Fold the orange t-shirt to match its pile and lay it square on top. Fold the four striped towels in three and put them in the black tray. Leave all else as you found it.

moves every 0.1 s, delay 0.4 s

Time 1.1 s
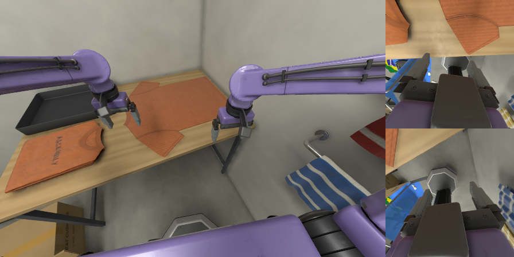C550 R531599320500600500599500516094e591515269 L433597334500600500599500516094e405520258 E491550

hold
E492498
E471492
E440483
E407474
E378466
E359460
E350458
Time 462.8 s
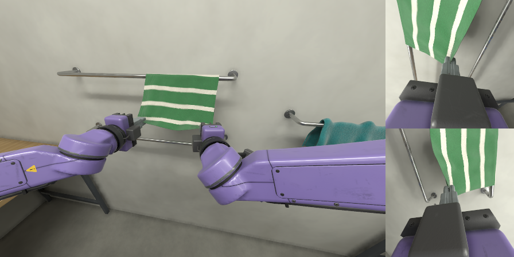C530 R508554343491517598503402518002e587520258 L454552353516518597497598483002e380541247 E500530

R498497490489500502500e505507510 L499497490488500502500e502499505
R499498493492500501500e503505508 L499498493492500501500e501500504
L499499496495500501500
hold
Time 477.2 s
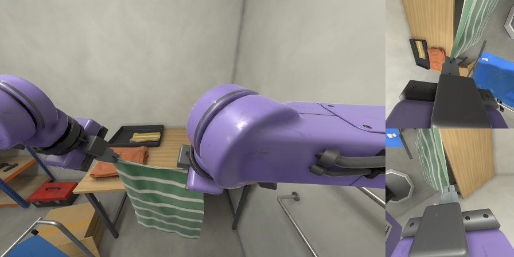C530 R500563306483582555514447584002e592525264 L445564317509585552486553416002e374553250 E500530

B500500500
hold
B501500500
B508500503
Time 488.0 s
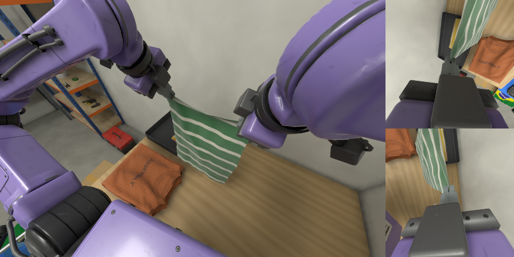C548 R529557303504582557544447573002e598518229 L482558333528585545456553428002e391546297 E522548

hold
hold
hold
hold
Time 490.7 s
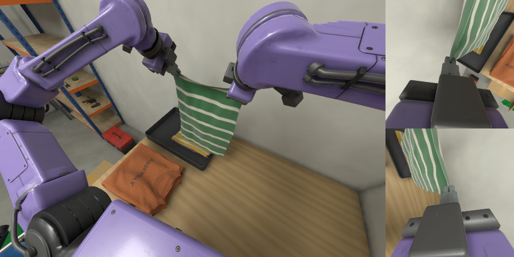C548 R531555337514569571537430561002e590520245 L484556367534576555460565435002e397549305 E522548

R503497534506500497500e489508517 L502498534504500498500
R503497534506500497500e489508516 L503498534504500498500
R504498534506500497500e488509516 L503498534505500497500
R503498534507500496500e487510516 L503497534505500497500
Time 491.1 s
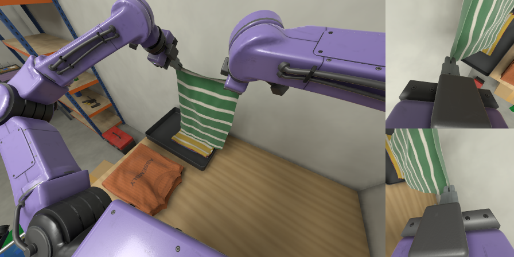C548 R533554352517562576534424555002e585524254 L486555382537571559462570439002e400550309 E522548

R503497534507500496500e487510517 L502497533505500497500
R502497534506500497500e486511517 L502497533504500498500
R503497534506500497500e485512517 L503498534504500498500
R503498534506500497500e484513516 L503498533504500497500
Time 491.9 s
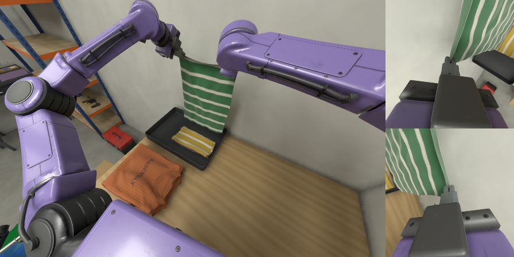C548 R535553376522550584527414544002e576530265 L487554406541564565466577446002e409550316 E522548

R501499507502500499500 L501498507
hold
hold
hold
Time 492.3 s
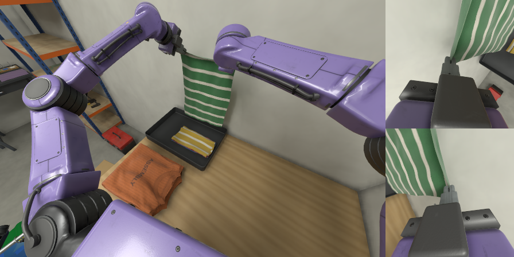C548 R535552387524544587524411538002e570535271 L488554417543560568468580449002e415551319 E522548

hold
hold
hold
R500501500 L500502500
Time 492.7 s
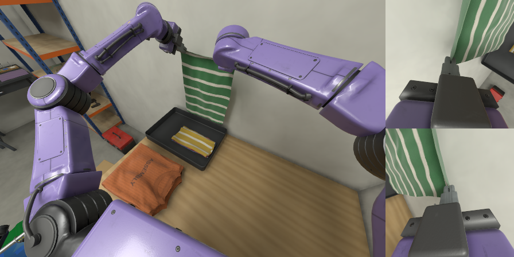C548 R536552389524543587523410537002e569536271 L488553419543559568468581450002e416551320 E522548

R500507500e500508500 L500507500e499507499
R500516500e500517500 L500516500e499516499
R500524500e500523500 L500524500e499523499
R500530500e501525500 L500530500e497526499
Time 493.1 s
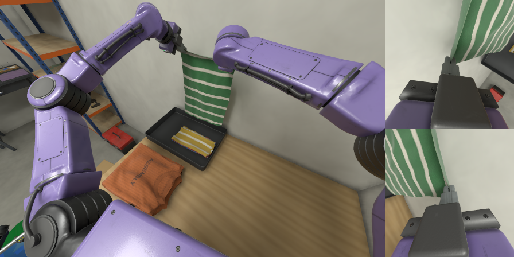C548 R536552389524543587523410537002e569536271 L488553419543559568468581450002e416551319 E522548

R500529500e501524500 L500529500e497526500
R500524500e500523500 L500524500e499524500
R501521499e500522500 L501521499e500523500
R501522499e500523500 L501522499e500523500
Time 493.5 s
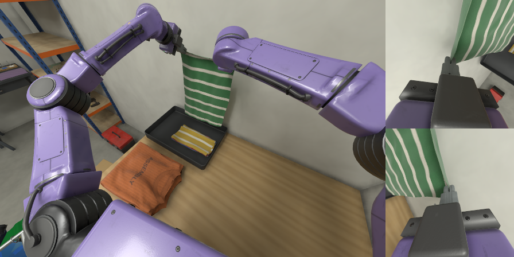C548 R536553389524543587523410537002e570537272 L488554419543559568469581450002e415552319 E522548

R501522499e500523500 L501522499e499523499
R500522500e500523500 L500522500e499523499
R500519500e499522500 L500519500e500522500
R500513500e498519500 L500513500e502518500
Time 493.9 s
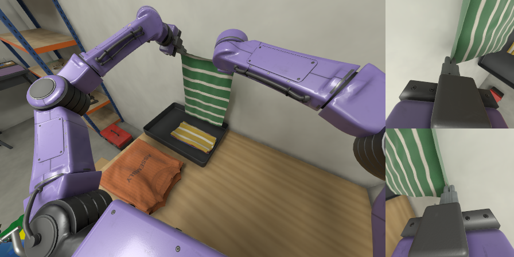C548 R536554389524543587523410537002e570537272 L488555419543559568469581450002e415552319 E522548

Re499511500
R500500499
hold
hold
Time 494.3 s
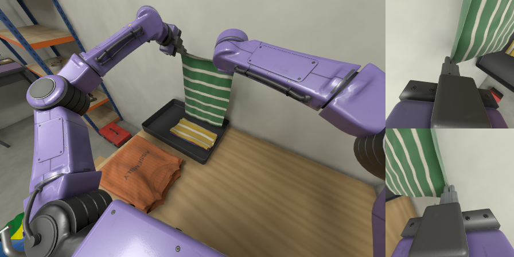C548 R536554389524543587523410537002e570536271 L488555419543559568469581450002e415551319 E522548

hold
hold
hold
hold
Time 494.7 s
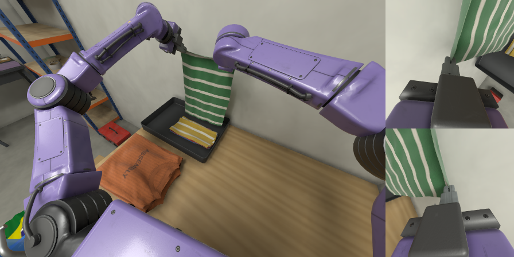C548 R536552389524543587523410537002e569536272 L488553419543559568468581450002e416550320 E522548

hold
hold
hold
hold
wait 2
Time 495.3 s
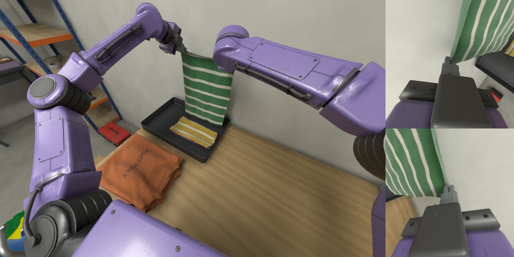C548 R536552389524543587523410537002e569536272 L488554419543559568468581450002e416550320 E522548

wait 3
R487502482 L487501481501500500500
R475505463 L475505462
R467515451498500501500e505480483 L467515450499500500500
R468526450495501502500e504487487 L467526450496500502500
R473540458493501504500e502493493 L473540458494500503500
R479549466493500505500e500496496 L479549466493500504500
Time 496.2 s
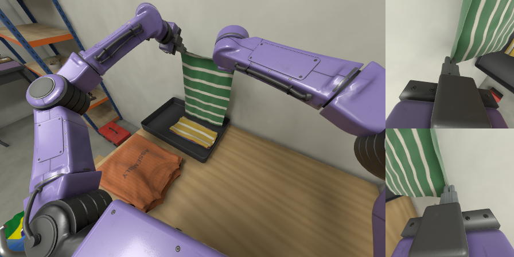C548 R534553387524543587524410537002e569535270 L487554417543559568468581450002e413551318 E522548

R482552471493500505500e499499500 L482553470494500504500
R482550471492500504500e497502502 L482551470494500504500
R482544471492500504500e496503503 L482544470494500503500
R483538473493500504500e496503503 L483538473494500503500
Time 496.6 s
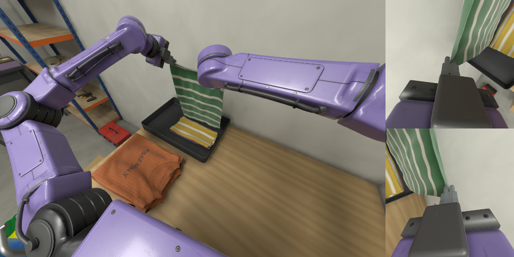C548 R523561370523546585526412541002e572529266 L476562400542561567468579448002e397557310 E522548

R487531478493500505500e498502503 L487531478494500504500
R490525482493500505500e499503503 L490526482494501504500
R493517487493500504500e501503503 L493517487494501504500
R494510491493500504500 L495510491495500503500
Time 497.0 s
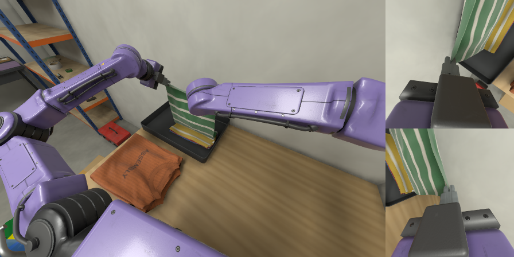C548 R516579359520555581531418549002e570529266 L469581388539568563464574442002e387566301 E522548

R496504495495500503500 L497503495497500502500
L499501498498500501500
hold
hold
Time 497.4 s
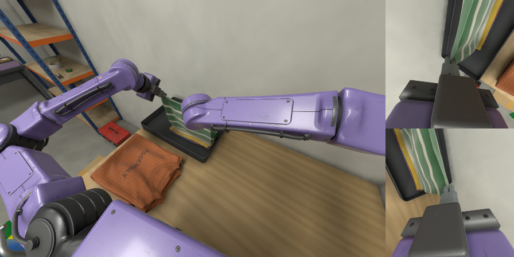C548 R512589351517563576535424555002e570530266 L464591381536574557461568438002e383571297 E522548

hold
hold
hold
hold
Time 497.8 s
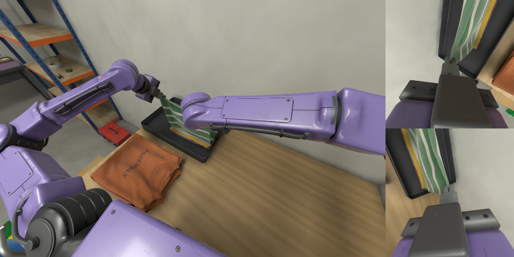C548 R511591350515567573537428559002e570530267 L464592380535576555460565435002e383570297 E522548

hold
R502501502 L502501502
R504503505 L503503505
R507505509 L505506509
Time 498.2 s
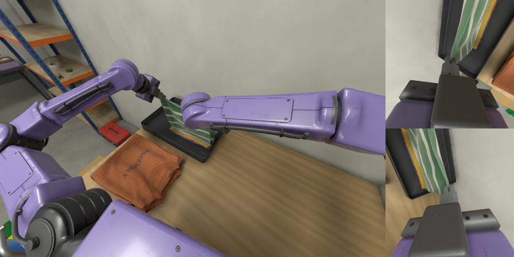C548 R511590350515567573537428558002e570530267 L464592380535576555460565435002e383570297 E522548

R509507512 L508507512
R510510515 L509509515500500501500
R511511516 L511511516
R511512517e504512508 L511512517
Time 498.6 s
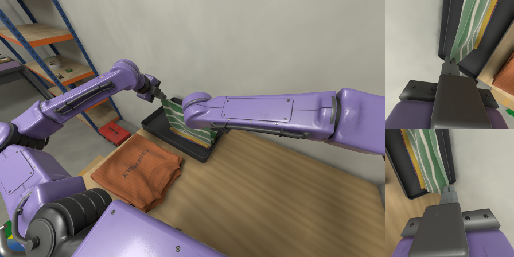C548 R512591352515567573537428558002e571531267 L464592381535576555460565435002e383570298 E522548

R512513517500500499500e505513508 L511512517
R512513517e504513508 L511513517
R511514517501500499500e502512507 L511514517
R510514517e502512507 L510514516
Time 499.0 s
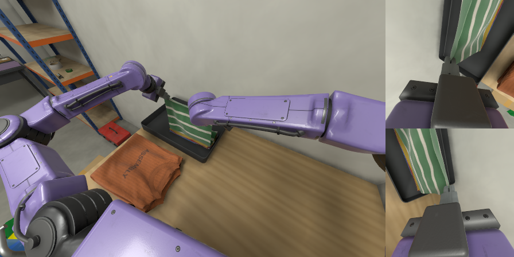C548 R516595358515567573537428559002e572534270 L468597388534577555459564435002e388567303 E522548

R510514516 L510514516
R510514516501500500500 L510514516500500500500
R511515515 L510515516
R511516515502500499500 L510515515
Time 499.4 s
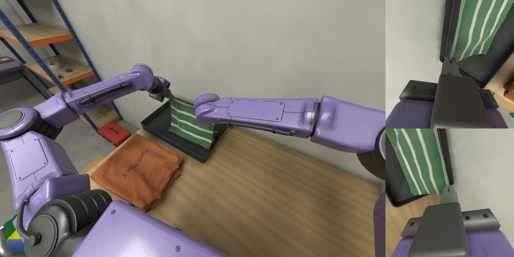C548 R520600365516566573536427558002e573539273 L472602394534577555459564435002e392565307 E522548

R511515515 L510515515
R510515515 L510515515
R510515515 L510515516e514505512
R510516515501500500500e501516507 L510515515
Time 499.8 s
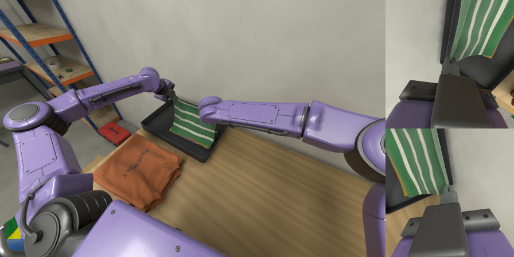C548 R523605370516565574536426557002e573542275 L476607400534577554459564435002e396565311 E522548

R510516515e501516507 L510516515
R509516515501500499500e500516506 L510516515
R509516515 L509516515
R509517514501500499500 L509517514
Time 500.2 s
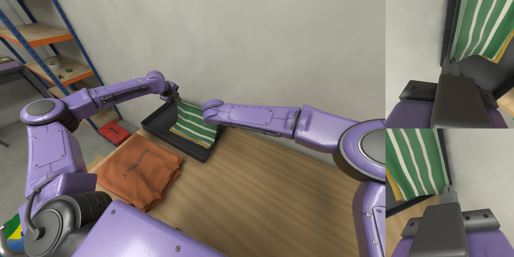C548 R527611376517564575535425556002e573547277 L479613406534577554459564435002e401565315 E522548

R510516514 L509517514
R509515513501500500500 L508516512
R508513511 L507513511
R506511508501500500500 L506510508
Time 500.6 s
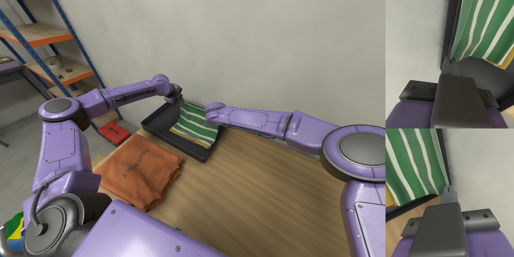C548 R531618382518563575534424555002e572554280 L483620412534577554459564435002e408567321 E522548

R504507505 L504507506
R502504503 L502504503
hold
hold
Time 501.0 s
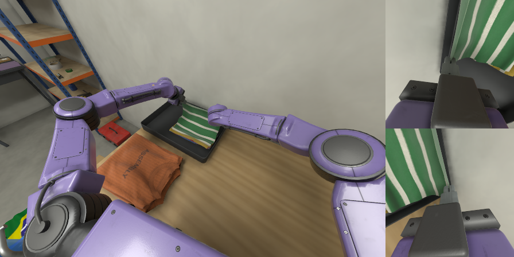C548 R534623386518563576534424555002e571558282 L486625416534577554459564435002e412569323 E522548

hold
hold
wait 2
R500502499 L500502499
R499505498499500501500 L500505498499500500500
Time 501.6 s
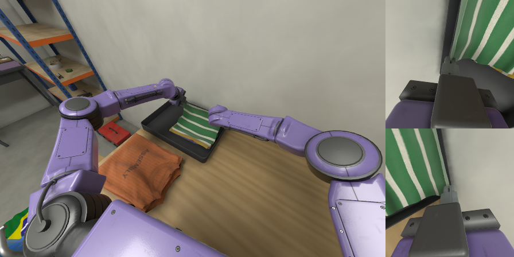C548 R534625387518562576534423554002e571560282 L487626417534577555459564435002e415569324 E522548

R498509496497499501500 L499509497
R497512495496499502500 L498511495498500501500
R495513492496500503500 L495512492498500501500
R493513489495500503500e504505500 L493512489497500502500
R491512486495500503500 L492511487497500502500
R490511485495500503500 L491510485497500502500
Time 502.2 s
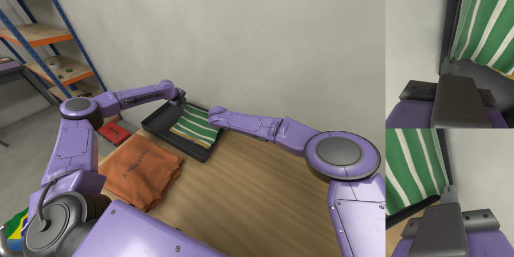C548 R534627387517564575535425556002e571560282 L486628417534577554459564435002e414570324 E522548

R490510484495500504500 L491510484497500502500
R490510483494500504500 L490510484497500502500
R490510484494500504500 L490510485497500502500
R491512485494500503500 L491511486497500502500
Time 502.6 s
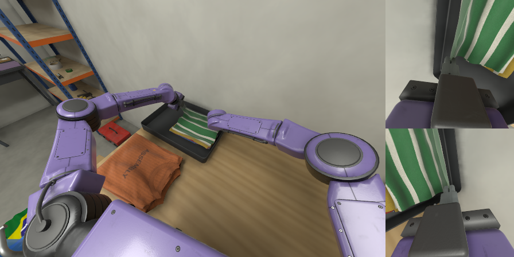C548 R531632382514569571537430560002e572562283 L484633412532580551458561433002e412570323 E522548

R491513486494500504500 L492512486496500502500
R491514485493500504500e505506500 L492512486496500502500e493505495
R491513486493500504500 L492512487496500502500
R492513486494500504500 L491513487497500502500
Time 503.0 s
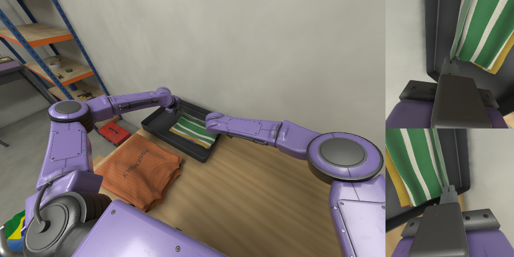C548 R528636377511574566541436565002e572561282 L480636407530582549457557431002e408570321 E522548

R492513486494500504500 L491512487497500502500
R492513486494500504500 L491512487497500502500
R492512487495500503500 L493511487497501502500
R493510489496500502500 L493510489497500502500
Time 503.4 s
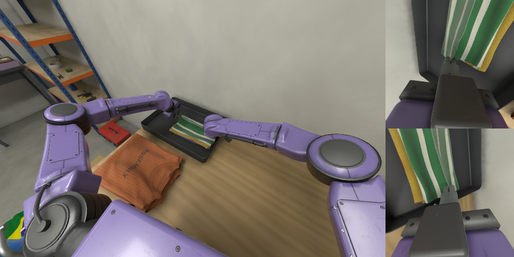C548 R524640371507580560544444570002e573563282 L477641402528585545455553428002e406571319 E522548

R495508491497500502500 L495507491497500502500
R497505494 L496505494
R499503497
R499501499499500500500
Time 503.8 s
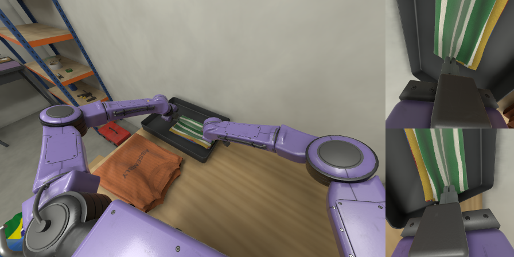C548 R521646366503584554546451574002e573564283 L474646396526587541454549426002e403572318 E522548

hold
R500500500
hold
hold
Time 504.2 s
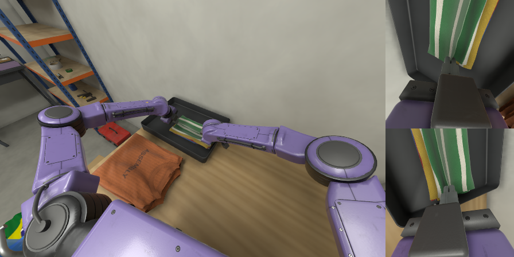C548 R520647364502585553547453575002e574565283 L473647395525588540453547425002e402572317 E522548

hold
R499499498500500500514 L499499498500500500514
R498499496500500500519 L498499496500500500518
R496498493e504498498 L496498493
R495496491 L495497491
R494494489 L494494489
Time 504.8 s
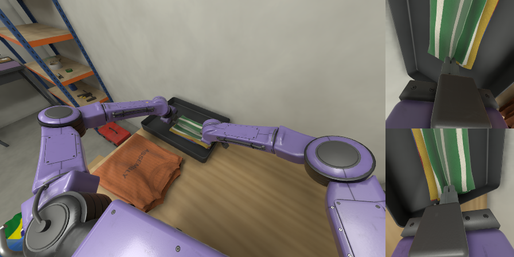C548 R520647364502585552547453575002e573565283 L473647395525588540453547425002e402572317 E522548

R492492488 L493492488
R493490489 L493490489
R493489490500500500503 L493489490500500500504
R495487492 L495488491
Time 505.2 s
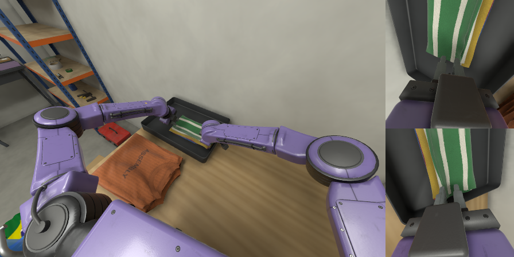C548 R519646362502585552547453575021e574563282 L471646392525588540453547425020e399572315 E522548

R495487493 L496487493
R496486493 L496486494
R496486494500500500503e503493497 L497485494500500500503
R497486495 L497486495
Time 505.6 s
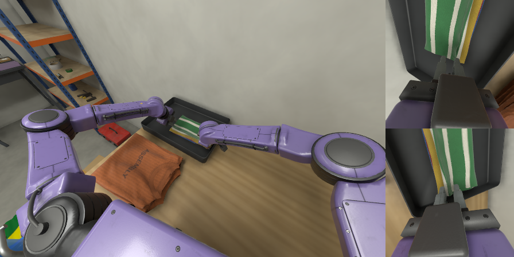C548 R516643358502585552547453575024e574559282 L469643388525588540453547425024e395572311 E522548

R498487496 L498487496
R500489498 L499489498
R500492499 L500492499
hold
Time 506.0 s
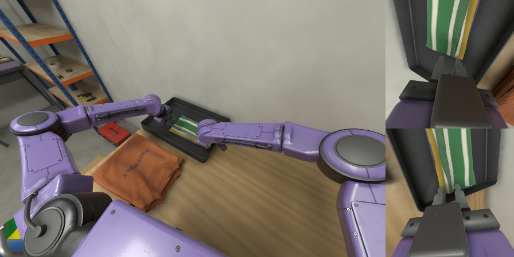C548 R515638355502585552547453575027e574556281 L467638386525588540453547425027e393571309 E522548

hold
hold
R499494498500500500503 L499493498500500500503
R499486495500500500506 L499486496500500500506
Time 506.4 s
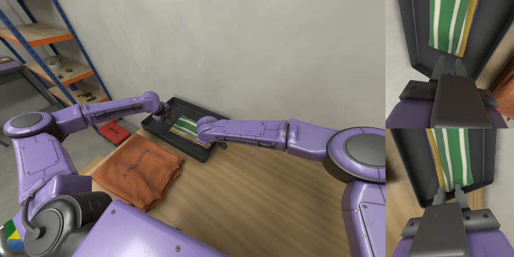C548 R514634354502585552547453575027e575554280 L467634385525588540453547425027e392570308 E522548

R499476492 L500476493
R500469489500500500503e508483491 L500469489500500500503
R502464486e511482489 L501464485
R504462485 L502462482
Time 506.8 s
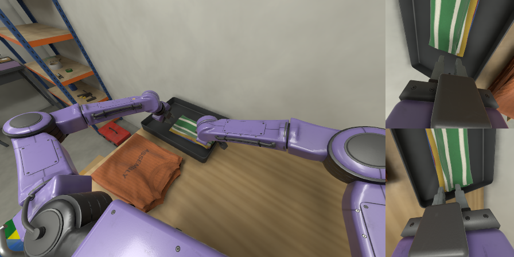C548 R514633354502585552547453575030e575554279 L467633385525588540453547425030e391570308 E522548

R506463483500499500500 L505463478
R508465483 L506464475499499500500
R511467482500498500500 L508467471499498500500
R514468481e520485481 L511468468
